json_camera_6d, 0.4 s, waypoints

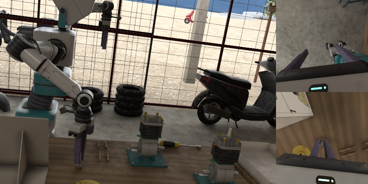R -242 273 1234, -14 96 24, 31 -19 93, 20. L -229 -303 1999, -14 96 24, 18 26 -95, 128. Base. Camera 638, 14 -96 -24
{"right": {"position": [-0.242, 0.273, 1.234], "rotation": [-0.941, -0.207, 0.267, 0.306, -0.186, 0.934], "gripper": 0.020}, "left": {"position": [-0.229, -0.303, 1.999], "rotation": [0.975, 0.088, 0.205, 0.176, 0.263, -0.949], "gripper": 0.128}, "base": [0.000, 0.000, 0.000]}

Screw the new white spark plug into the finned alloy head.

{"right": {"position": [-0.209, 0.217, 1.235], "rotation": [-0.990, -0.134, -0.038, -0.004, -0.240, 0.971], "gripper": 0.000}, "left": {"position": [-0.229, -0.304, 2.000], "rotation": [0.975, 0.087, 0.205, 0.176, 0.263, -0.949], "gripper": 0.128}, "base": [0.000, 0.000, 0.000]}
